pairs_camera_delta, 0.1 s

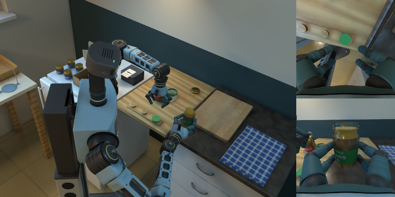R 202 112 1435, 51 -53 68, 86 36 -36, 49, tips 19 -32 130, 19 34 131, -19 34 131, -19 -32 131. L 56 30 1563, -5 77 64, 91 30 -29, 51, tips 19 34 118, 19 -33 118, -19 -33 118, -19 33 118. Base. Camera 1158, 5 -77 -64

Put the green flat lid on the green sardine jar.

R: position x=+0 y=+0 z=+0 rotation rx=+0.1 ry=+0.0 rz=+0.0 grip=-15 thumb thumb_x=+0 thumb_y=+40 thumb_z=-19 index index_x=+0 index_y=-58 index_z=-37 middle middle_x=+0 middle_y=-58 middle_z=-37 ring ring_x=+0 ring_y=+55 ring_z=-36 | L: position x=-6 y=+52 z=+44 rotation rx=+0.0 ry=+1.5 rz=+1.4 grip=+4 thumb thumb_x=+0 thumb_y=+1 thumb_z=+0 index index_x=+0 index_y=-2 index_z=+0 middle middle_x=+0 middle_y=-3 middle_z=+0 ring ring_x=+0 ring_y=+3 ring_z=+0 | base forward=+0 left=+0 turn_left=+0.0
